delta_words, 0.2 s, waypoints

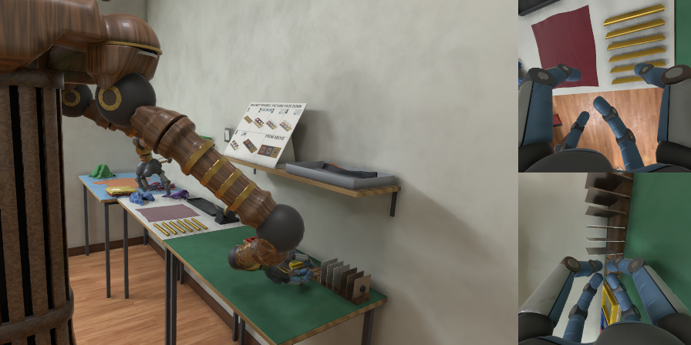R 205 560 1201, 86 29 41, -47 75 47, 18, tips 0 -19 179, 19 0 179, 0 19 179, -19 0 179. L -517 431 1758, 12 94 32, 94 0 -34, 123, tips 0 83 179, 70 0 179, 0 -60 179, 13 0 156. Base. Camera 627, 1 17 98, 100 -5 0

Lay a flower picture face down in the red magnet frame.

R right 15 down 5 near 10 tipaway 5 cw 2 tipleft 1 close 1t500501499i500500500m499499499r501500500 L away 1 tipaway 0 open 1t500500500i500500500m500500500r499500501 B500500500
